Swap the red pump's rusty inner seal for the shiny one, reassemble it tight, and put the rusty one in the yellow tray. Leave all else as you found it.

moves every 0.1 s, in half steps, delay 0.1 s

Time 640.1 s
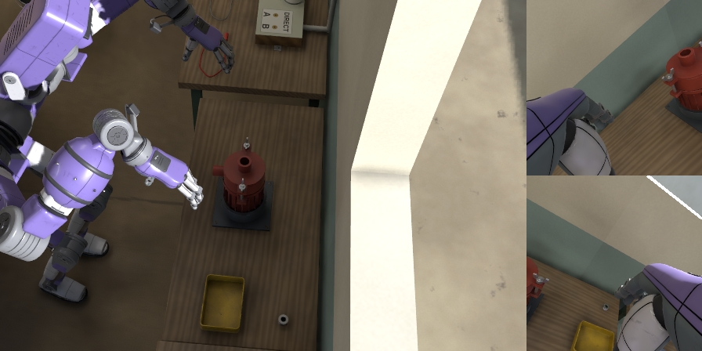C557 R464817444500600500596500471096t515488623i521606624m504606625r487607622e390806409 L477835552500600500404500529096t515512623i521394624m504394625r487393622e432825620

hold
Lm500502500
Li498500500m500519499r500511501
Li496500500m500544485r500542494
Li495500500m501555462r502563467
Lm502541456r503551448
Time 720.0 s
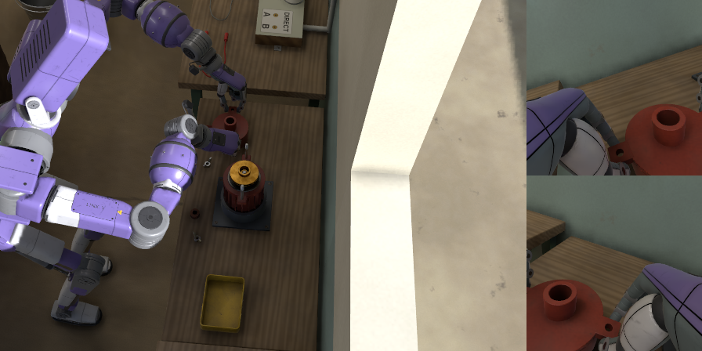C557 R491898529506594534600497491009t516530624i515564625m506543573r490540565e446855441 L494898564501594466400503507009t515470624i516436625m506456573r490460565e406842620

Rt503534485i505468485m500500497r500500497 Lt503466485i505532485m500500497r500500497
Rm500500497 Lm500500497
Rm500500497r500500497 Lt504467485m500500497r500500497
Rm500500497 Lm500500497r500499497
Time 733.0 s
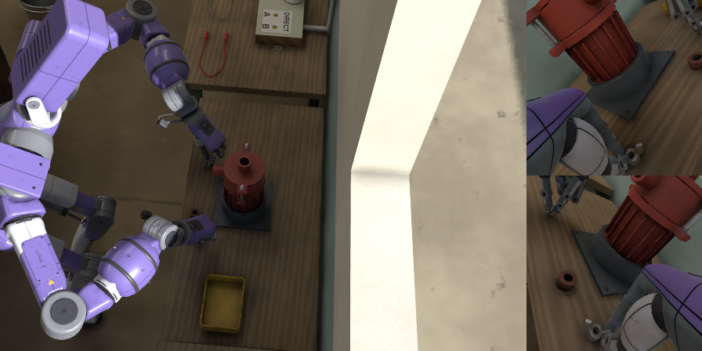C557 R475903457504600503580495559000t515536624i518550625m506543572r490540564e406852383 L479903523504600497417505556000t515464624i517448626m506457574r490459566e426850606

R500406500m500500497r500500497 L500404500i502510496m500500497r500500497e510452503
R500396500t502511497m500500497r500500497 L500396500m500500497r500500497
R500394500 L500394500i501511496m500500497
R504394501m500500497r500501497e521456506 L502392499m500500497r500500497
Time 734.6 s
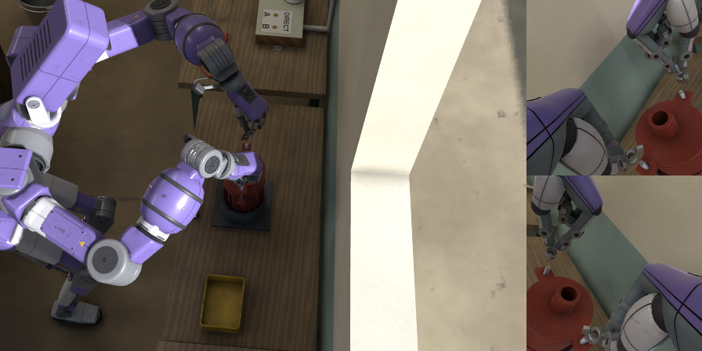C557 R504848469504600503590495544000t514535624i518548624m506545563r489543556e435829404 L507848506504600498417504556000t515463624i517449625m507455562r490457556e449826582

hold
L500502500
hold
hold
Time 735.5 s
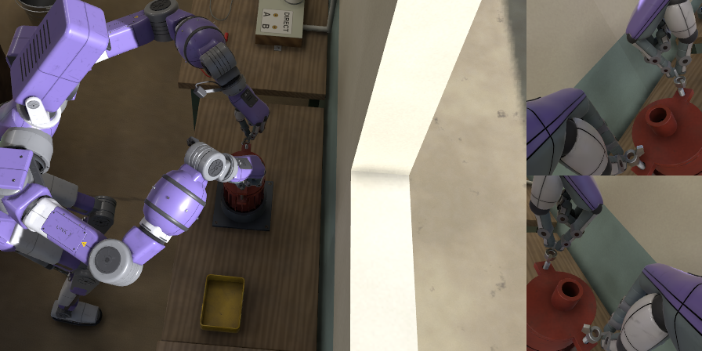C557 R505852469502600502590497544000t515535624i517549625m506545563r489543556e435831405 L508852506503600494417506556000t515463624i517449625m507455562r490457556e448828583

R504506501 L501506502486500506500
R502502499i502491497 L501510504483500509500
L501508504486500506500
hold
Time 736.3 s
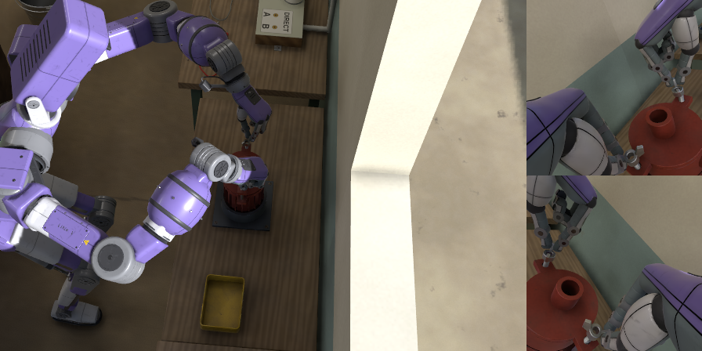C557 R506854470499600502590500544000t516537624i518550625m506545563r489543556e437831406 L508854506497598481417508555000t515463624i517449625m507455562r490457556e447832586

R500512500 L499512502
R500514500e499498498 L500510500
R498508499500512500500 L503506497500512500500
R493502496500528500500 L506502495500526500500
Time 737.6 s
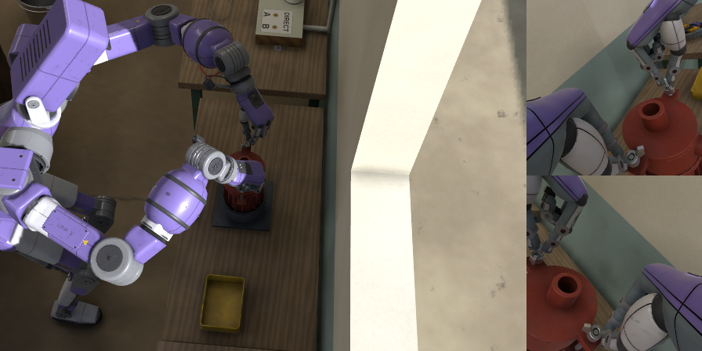C557 R505856469500600502595500530000t515536624i518551626m506545563r489543556e436831405 L508856506494598482426508567000t515465624i517449626m507455562r490457556e447834584

Ri500503501 L500500500t500502500i499497500
R498500499t501497500i500505501 Lt500503499i499493500
R496500501500498500500t501491500i498518500m500499505r500498504 L496500499504498499500t500509499i497480500m500501505r500502504
R491502503498494499500t500486500i497522497m500498507r500499505 L490502499509494497500t500514500i498477499m500502507r500501505
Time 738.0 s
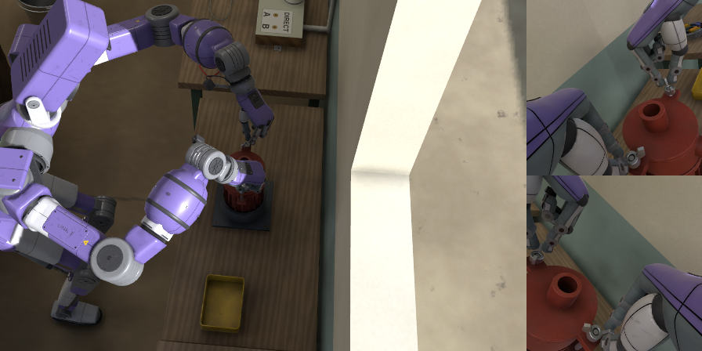C557 R505857469500600502595500530000t515534624i518553626m506545563r489543556e436831405 L508856506494598482426508567001t515468624i516448626m507455562r490457556e447834584

R488502505498490499500t500484500i497525498m500499508r500500506 L487502496511490497500t500513501m500501507r500501505
R488500505500490500500t500490500i499510499m500500505r501499506 L486500498511490497500t500507501i500492500r500501505
R488500505500490500500t500497500m500500504 L487500496511492497500t500501500m500500505r500501505
R488500505498490499500t500502500m500500503r501499503 L486500498513490498500r500501504
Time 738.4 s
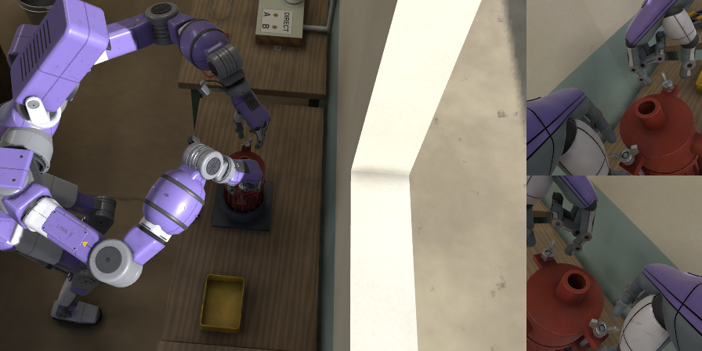C557 R503857470500600501593500536028t515518624i515578625m506544571r489542562e435832405 L506857506497599489422504562025t515481625i515426625m507456570r490459562e448832584

R488500505498490499500t500502500i500498500 L487500496514490496500t500499500
R488500505498490499500r500500501 L487500496512492495500e501480496
R491500503 L490502499509494498500
L496500501
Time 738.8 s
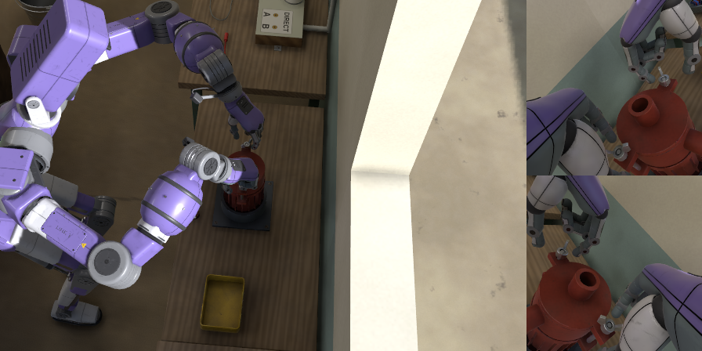C557 R500857471500600500591500542025t515519624i515574625m506544574r490541565e435832404 L503857505500600498418501557024t515481625i515426625m507457574r490460566e448829583

hold
hold
R502500480502498501500 L483498488
R499500462 L465498483
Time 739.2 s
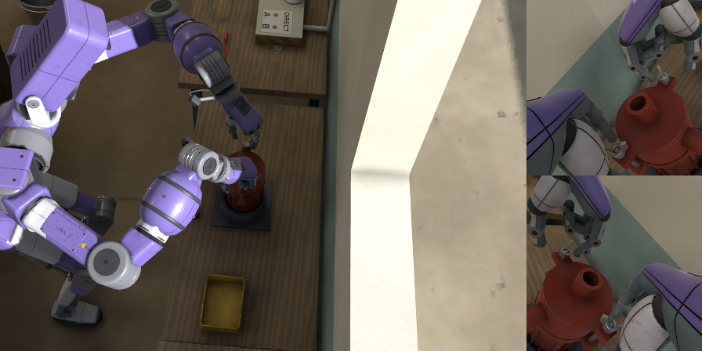C557 R500857471500600500590500543025t515519624i515574625m506544574r490540566e434832403 L503857505500600500417500556024t515480625i515426625m507457574r490460566e448828583

R481500461 L456500499
R460500480 L463500524
R453500503 L481500542
R461500524i500495500 L503502547i500504500
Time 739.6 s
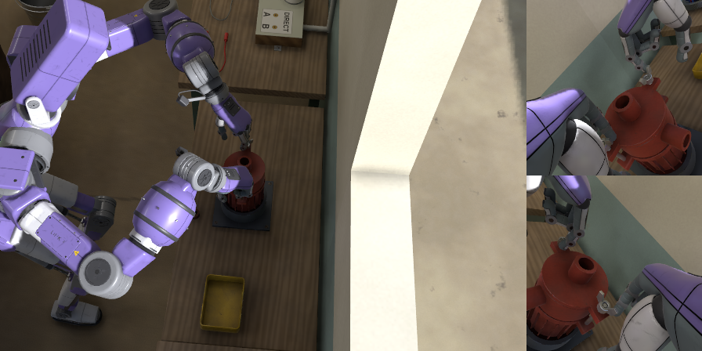C557 R496857464500600501590500544027t515519624i515578625m506544574r490540566e430833398 L495857505500600500417500556026t515480625i515422626m507457574r490460566e446829586

R481500542i501494500 L528502538i500506500
R504500549i501494500 L546500520
R528502540i501497500e529490534 L548502494
R544504520 L538504470e521496467
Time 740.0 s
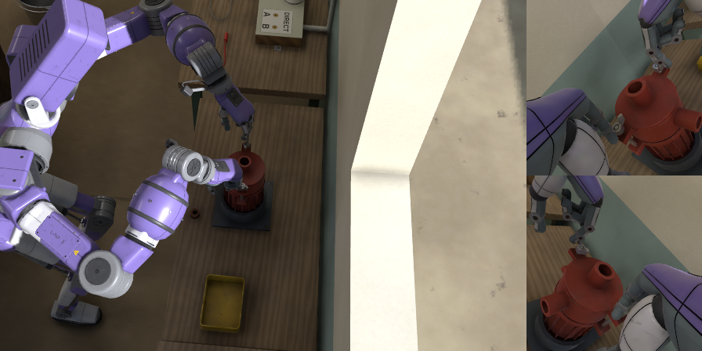C557 R492857471500600500590500543023t515519624i515571625m506544574r490540566e432833400 L499857512500600500418500557022t515481625i516430625m507457574r490460566e444830589

R547504491i500503501 L514502454i499495500e519488466
R537502467500500500500i500505501 L490500451i499494500e515492471
R513502456i500506501 L466500467i499494500
R489502453i499506500 L452502487i500496500
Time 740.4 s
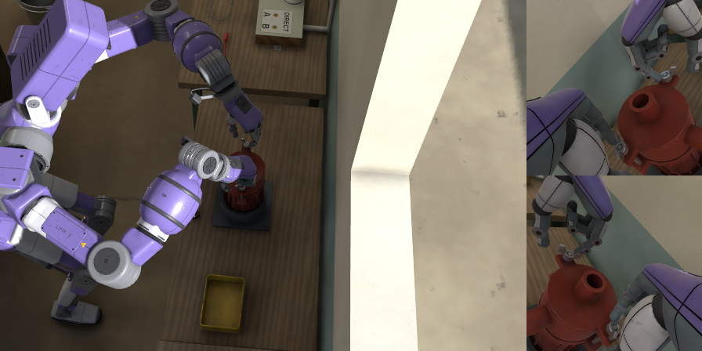C557 R500857471500600500590500544023t515519624i516570625m506544574r490540566e434831403 L503857505500600500417500556023t515480625i514428625m507457574r490460566e448828583

R467498465 L456500514
R454498486i499499499 L471500535i502503500
R456500514i499495499 L496500547i502506500
R468500536i500493500 L520500544i501508500
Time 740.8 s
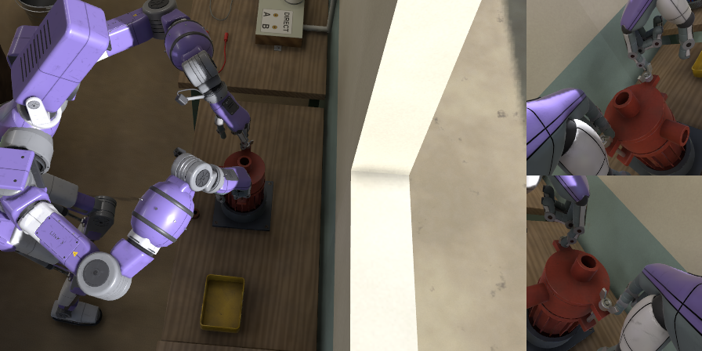C557 R495857464500600500590500544028t515519624i515581626m506544574r490540566e429833397 L495857507500600500417500556028t515480625i515418625m507457574r490460566e446829588

R494500548i501492500 L541502525i500508500
R517502549i502492500 L551502505i499506500
R537504530 L542502479
R548504506 L528504463i498497500e522488461
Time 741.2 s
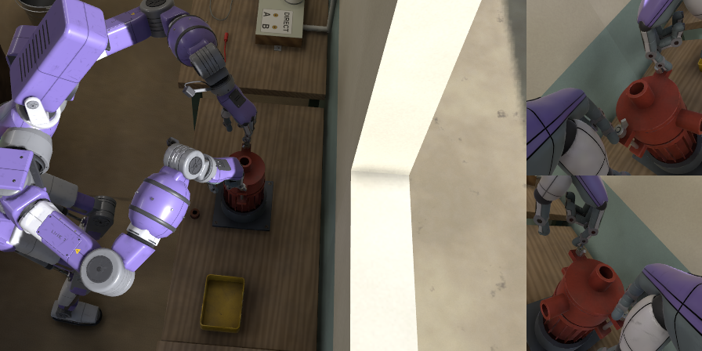C557 R493857472500600500590500543023t515519624i515570625m507543574r490540566e433832401 L500857511500600500418500557021t515481625i517431625m507457574r490460566e445830588

R542502479i500504500 L501504456i497492500e514488473
R527502460i500505501 L473502456i497487501e510496482
R500500450i499506501 L453504477i499489501e499504504
R476500455i499505500e469498464 L450506500i499491501e489504522
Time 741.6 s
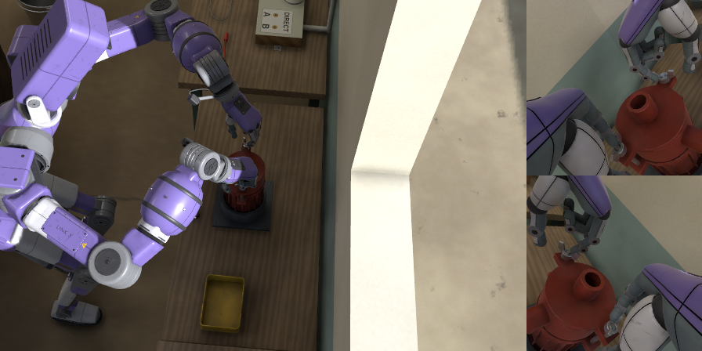C557 R501857470500600500590500544023t515519624i516571625m506544574r490540566e434833403 L501857505500600500417500555022t515480625i514430624m507457574r490460566e448828583

R459500477i499501500 L468502530i501500500e478502537
R453498503 L491498545i501504500
R462500528i500495500 L518500545i501507500
R482502545i501493499 L541500536i499509500
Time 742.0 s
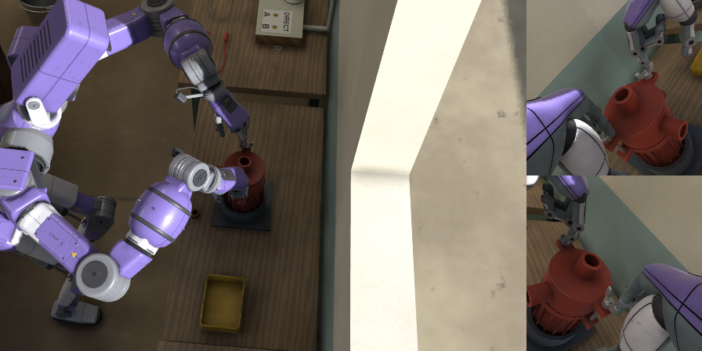C557 R494857465500600500590500544028t515519624i514581626m506544574r490540566e429833397 L494857508500600500418500557029t515480625i516417626m507457574r490460566e445829589

R508502548i501492499 L550502513i498507500
R528502540 L544502484i498503500
R543502515i501500500 L526504462i498498500
R547502489 L504502451i499495500
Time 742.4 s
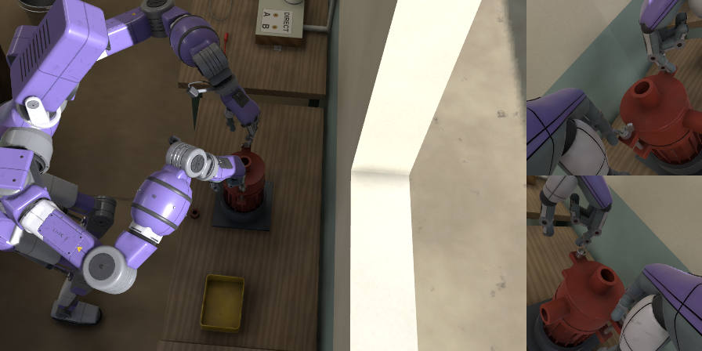C557 R494857473500600500590500544023t515519624i515570624m507544574r490540566e433832402 L502857511500600500417500556021t515481625i515431625m507457574r490460566e446830587

R531502466i500504501 L477502460i499494500
R510500453i499505501 L458502475i500495500
R485500454i499506501 L454500501e487492523
R464502466i499502500 L463500524e478496539
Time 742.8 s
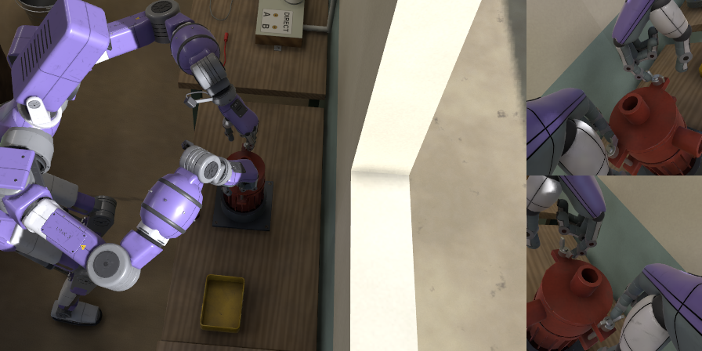C557 R500858468500600500590500544024t515519624i516574625m506544574r490540566e433833402 L499858504500600500417500556025t515480625i513423625m507457574r490460566e448829583

R454502492 L483500543i501504500
R456500516499498502500i500496500e488494486 L507500546500498500500i501507500
R475498534499484502500i500494500 L530500532500484500500i501508500
R500500542500470500500i501493500 L545502511500468500500i500507500
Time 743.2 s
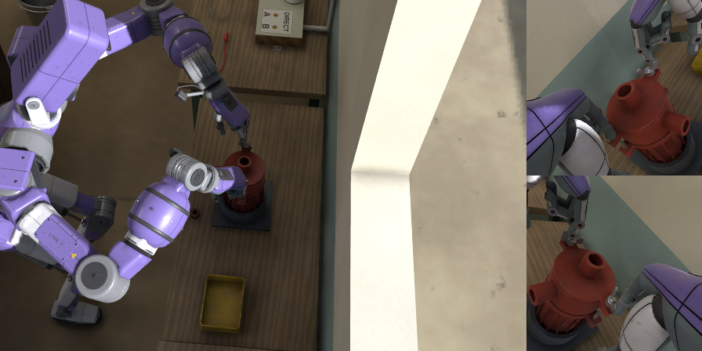C557 R492858465500600500590500544027t515519624i514580626m506544574r490540566e429833397 L495858510500600500417501556026t515480625i516422626m507457574r490460566e444829590

R526502537500462500500i502494500 L543502482502462501500i499502500
R546504520500462500500i501499500 L531502459502462501500
R552504493500462500500 L506502445500462500500i498494500
R547502468500462500500i500505500 L481502444500462500500i499493500
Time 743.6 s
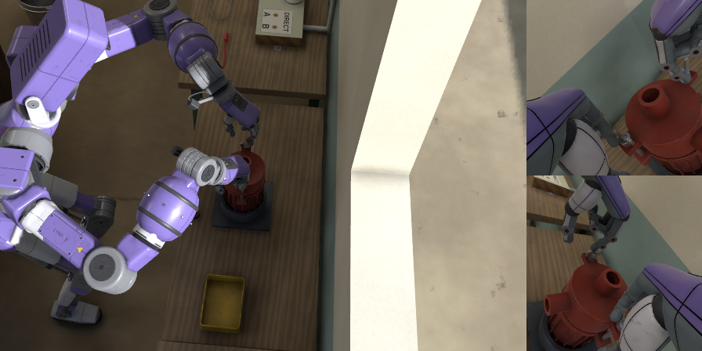C557 R496858472500600500576500565022t515519624i516569625m507544574r490540566e433834402 L502858508500600500406500534021t515480625i515433625m507457574r490460566e448828583

R525500453500462500500 L463502462500462500500i500494500e517486459
R502500451501466498500i499505500 L458500485500464500500e506482479
R495500467501480498500 L471500498500478500500e502492492
Ri499497500 Li501506500
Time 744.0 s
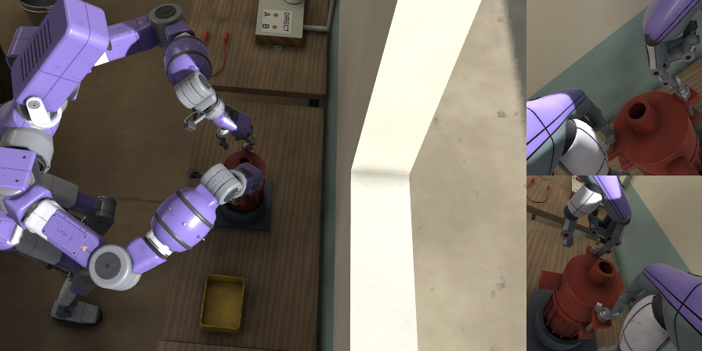C557 R502858465500600500555500583026t515519624i516578626m506544574r490540566e434835403 L497858501500600500400500507027t515480625i514419625m507457574r490460566e452825575

L496502501i501508500
Ri500493500 Li501510500
Ri500492499 Li501511500
Ri500492499 Li501512499
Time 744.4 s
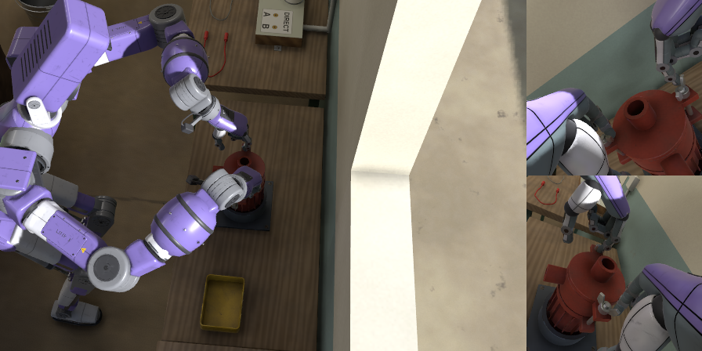C557 R502858464500600501553499585027t515519624i515579626m506544574r490540566e434835403 L496858501500600500400500504027t515480625i515419626m507457574r490460566e452825574

R497500497i500492499 L498500501500502500500i500510499
R490500497499516502500i501492499 L497500510500514500500i500509499
R484498499499532502500 L497498518500530500500
R475498501498538499500i501492499 L496498526502538501500i500507499
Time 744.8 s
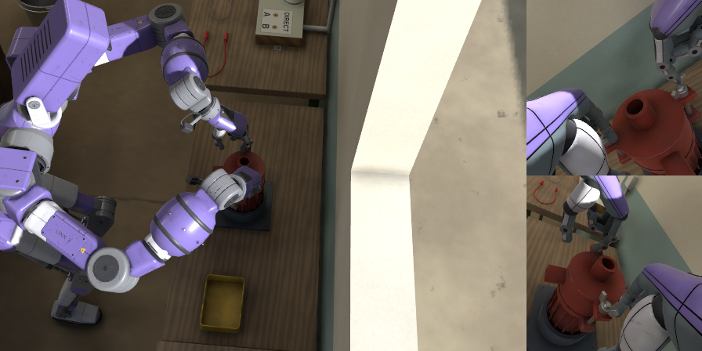C557 R501858463500600501556500583026t515519624i514577625m506544574r490540566e433835402 L495858501500600500400500508024t515481625i516426626m507457574r490460566e451825576

R470500503498538499500 L497500530502536501500
R467500507500540500500i502491499e480488477 L500500535500536500500i499505499
R467498513500538500500 L505500539500536500500
R465500519499536502500i503487499 L511500541502536501500
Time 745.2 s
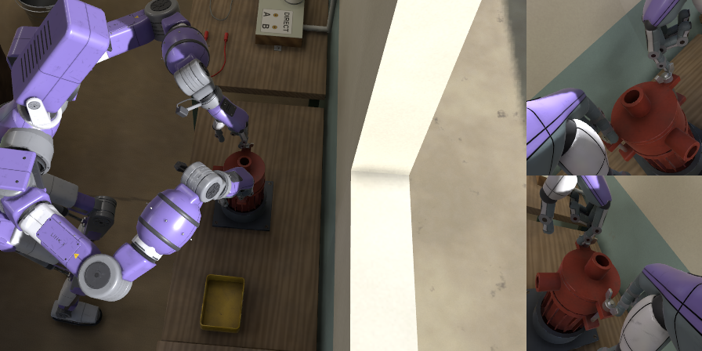C557 R497858464500600500577500563028t515519624i513580625m506544574r490540566e429834397 L495858506500600500407500536024t515480625i517427626m507457574r490460566e447828585

R465500525499536502500i504483499 L516500543502536501500
R468500530501536502500i504479498 L520500544501532498500i497506498e484506524
R471500533501534502500i505475498 L522500544501530498500e485502523
R476500532499526502500i506472497 L523500540502524499500i495506498
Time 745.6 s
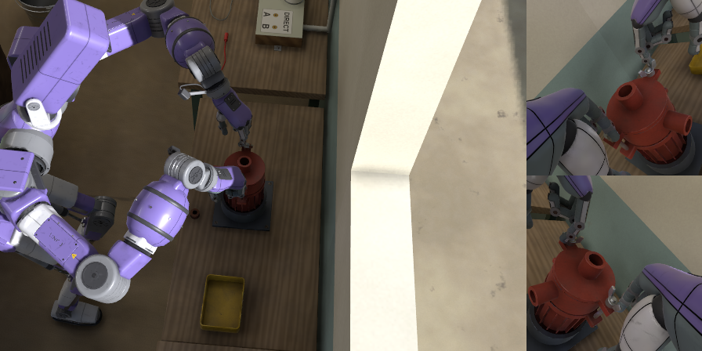C557 R493858465501600500592499538031t515519624i512587625m506544574r490540566e429832397 L496858510499600499421500562024t515480625i519425626m507457574r490460566e444830590

R479500529499516502500i506468496 L522498538502514499500
R480500525502504501500i507465495 L519498533501502496500i492508498
Ri507462494 Li492509498
Ri507460493
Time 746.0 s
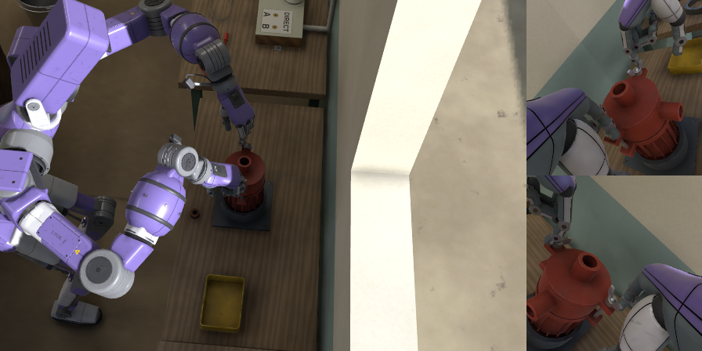C557 R491858467501600500598499521032t515519624i512589625m506544574r490540566e431831399 L497858511499600499433500575025t515480625i521423626m507457574r490460566e443831591

Ri507457492 Li491510498
R482500524499492502500i508456491 Li491511498
hold
R485500523 L518498530503490497500i491512498
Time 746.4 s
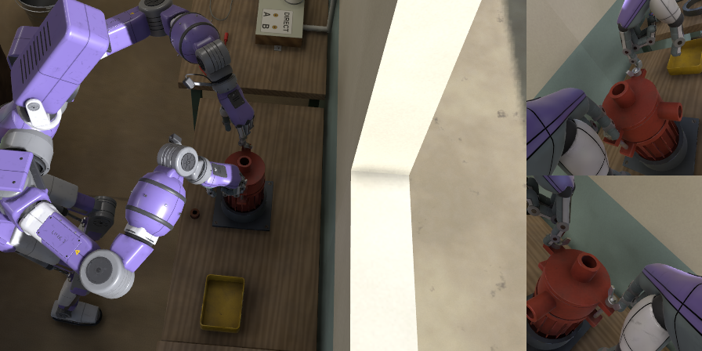C557 R491858467501600500598499521031t515519624i512587625m506544574r490540566e431831399 L497858511499600499434500575025t515480625i520423626m507457574r490460566e443831592

R495500515 L511500518
R510496507 L503496503i491512497
R516476501 L497476495i492512497
R510452501 L492452493
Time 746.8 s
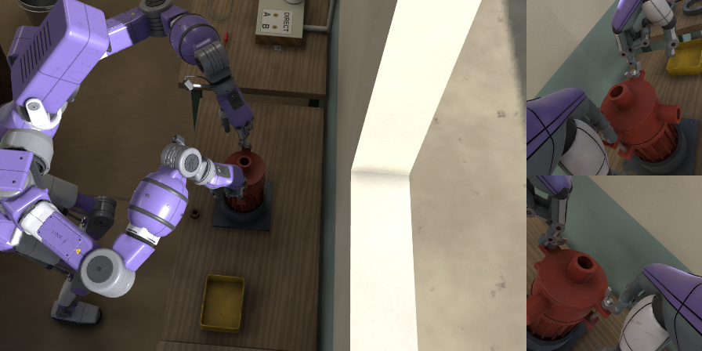C557 R494858466500600500598500521026t515519624i517577626m506544574r490540566e432831400 L496858510499600499433500575024t515480625i515426626m507457574r490460566e444831590

R474436515502500501500 L479428513501492498500
R434444532500506500500i500488495e499464502 L468424538501490498500i495502499
R416472537501514498500i497520507e498470501 L460440563500486500500i498494501e463470547
R411500540500518500500i496526508e501484502 L456458577500482500500i499492501
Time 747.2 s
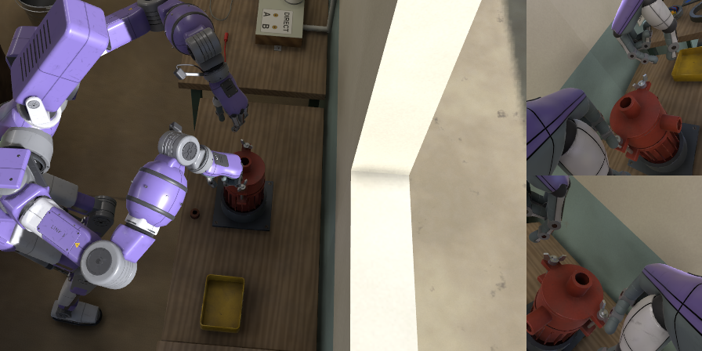C557 R489847469500600500598500521011t515519624i520546617m506544574r490540566e433825401 L492845513500600500429500571020t515480625i515434624m507457574r490460566e443825592

R411524540500520500500i496522505e509492513 L452466584500480500500i500493501
R420548536499518502500 L450470581499482502500
R446572526499512502500 L456472570499486502500
R474594515 L467480555502490501500
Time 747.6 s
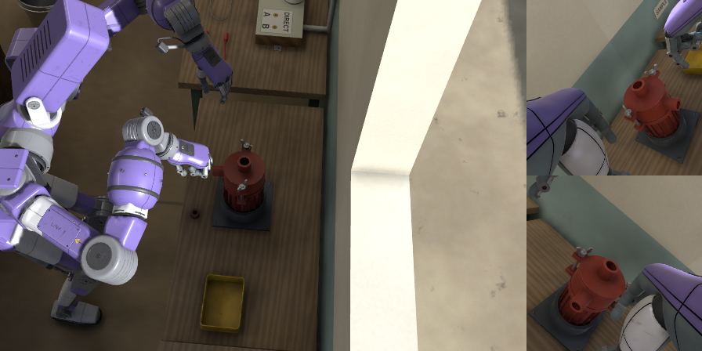C557 R471852477500600500600500507024t515519624i515573625m506544574r490540566e434824403 L482837530501600499420501560024t515480625i515426626m507457574r490460566e431822604

R494608507 L482488532502494501500
R504606501e495556496
R509608498e490554491 L500500500
R509608498e489556495
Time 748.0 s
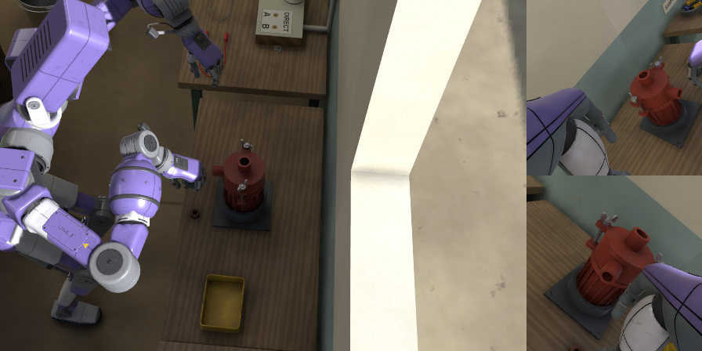C557 R468873479499600500600501505025t515519624i515574625m506544574r490540566e434835403 L477834538500600500417500556024t515480625i515426626m507457574r490460566e425822609

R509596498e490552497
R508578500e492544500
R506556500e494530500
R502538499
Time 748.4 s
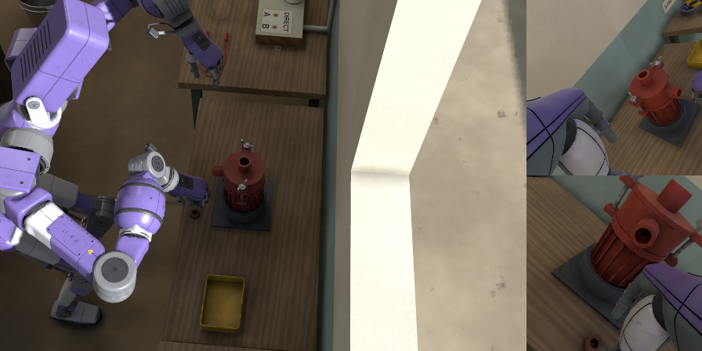C557 R470894479499600500600501505025t515519624i515574625m506544574r490540566e432846403 L477835538500600500417500556024t515480625i515426626m507457574r490460566e425822609

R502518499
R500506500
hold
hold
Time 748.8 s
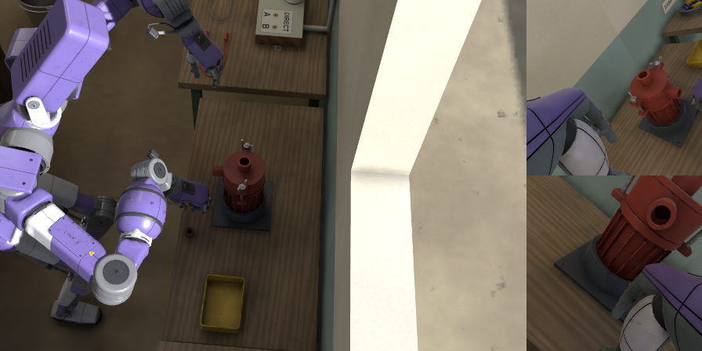C557 R470899479499600500600501505025t515519624i515574625m506544574r490540566e432849403 L477834538500600500417500556024t515480625i515426626m507457574r490460566e425822609

R496498478
R491498453
R487500440501500498500
R487500438
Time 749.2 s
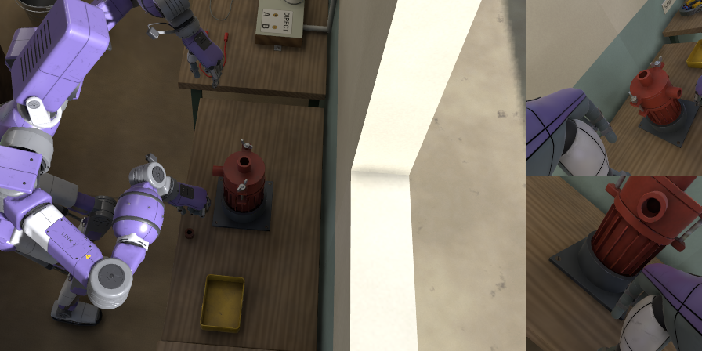C557 R469899474499600500600501505025t515519624i515574625m506544574r490540566e428848399 L477835538500600500417500556024t515480625i515426626m507457574r490460566e425822609

R490500449
R492500464e469484470
R495500482e486488485
hold
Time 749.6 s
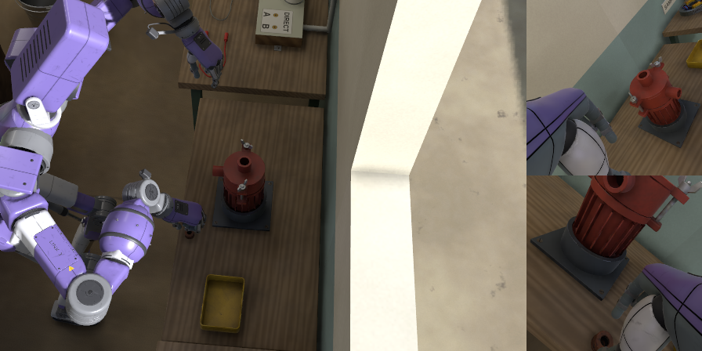C557 R467899464500600500600500505025t515519624i515574625m506544574r490540566e419846390 L477834538500600500417500556024t515480625i515426626m507457574r490460566e425822609

hold
hold
R502516501t500506500i500496500
R502532501t500512500i500490500
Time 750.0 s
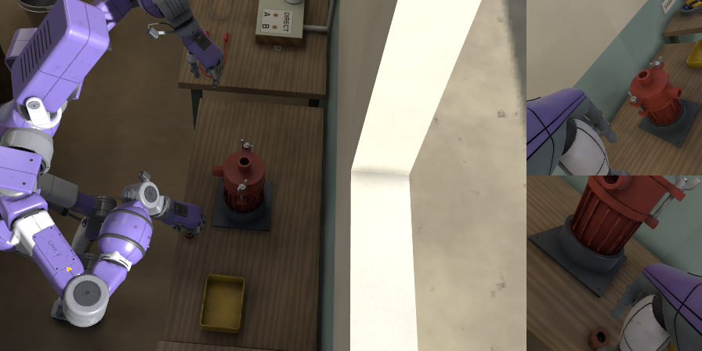C557 R467899463500600500600500505024t515519624i515574625m506544574r490540566e419846389 L477834538500600500417500556024t515480625i515426626m507457574r490460566e425822609

R502534501i500489500
R500528500t500504499i500497499
R500516500t501506498i501495498m500500498r500500498
Rt501508498i501494498m500500497r500500497
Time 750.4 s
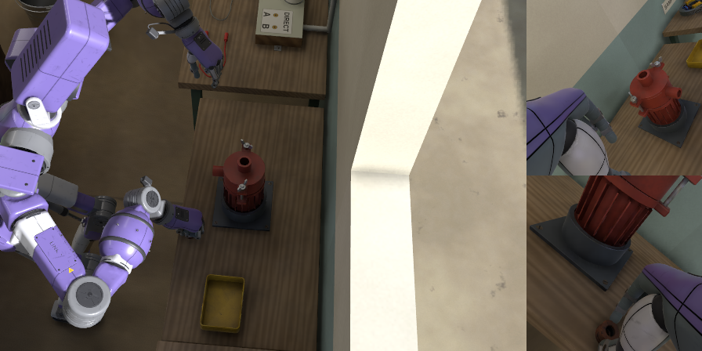C557 R467906463500600500600500505012t515528624i515566625m507544574r490540566e418849390 L477834538500600500417500556024t515480625i515426626m507457574r490460566e425822609

Rt501508498i501493499m500500497
Rt500509498i501492499m500500497r500500497
Rt500509498i501490498m500500497r500500497
Rt500511497i501489497m500500497
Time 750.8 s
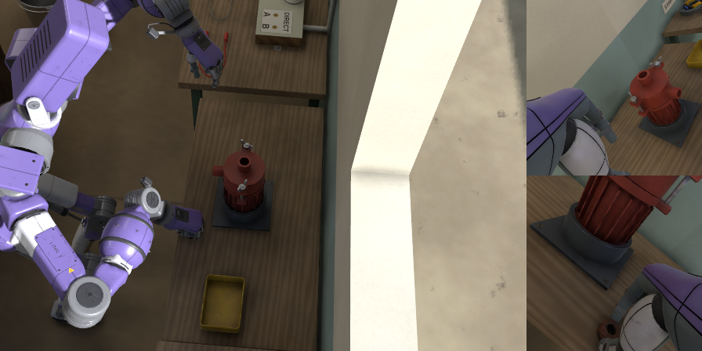C557 R467906463500600500600500505010t515530624i516565625m507544570r490541562e418850390 L477834538500600500417500556024t515480625i515426626m507457574r490460566e425822609

Rt501512497i502487497m500500497r500500497
R500498500t501514496i502486496m500500497
R500478500
R501452498t502515496m500500497r500501498
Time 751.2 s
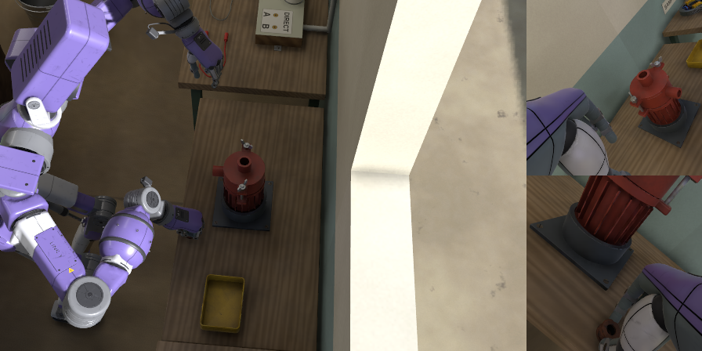C557 R467905463500600500600500505010t515530624i515565625m507544566r490541559e418850390 L477835538500600500417500556024t515480625i515426626m507457574r490460566e425822609

R507430485 L500500500
R517420465e482450478
R529442438500504500500i502486496m500501499r499501499e464456468
R538470415502508501500e450472466
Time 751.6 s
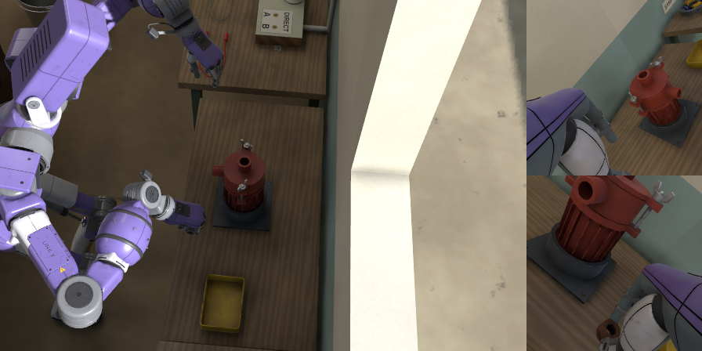C557 R470890458501600500600499505009t515530624i515565625m507544564r490542557e416842387 L477834538500600500417500556024t515480625i515426626m507457574r490460566e425822609

R543490405502508501500
R545496401500508500500
R545500399498508499500
R544500403500508500500
